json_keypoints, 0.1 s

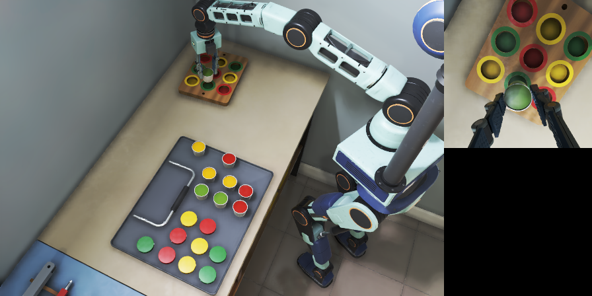R 682 225 883, 0 -1 -100, -23 -97 1, 46. Base. Camera -281 912 2072, 45 -35 -82, -62 -79 0
{"arm": {"points": [682.5, 225.8, 1002.8, 690.0, 257.1, 882.6, 674.6, 193.3, 882.9]}, "base": [0.0, 0.0, 0.000]}

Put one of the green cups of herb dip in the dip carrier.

{"arm": {"points": [682.3, 226.2, 975.7, 689.7, 256.8, 855.5, 674.7, 194.4, 855.9]}}
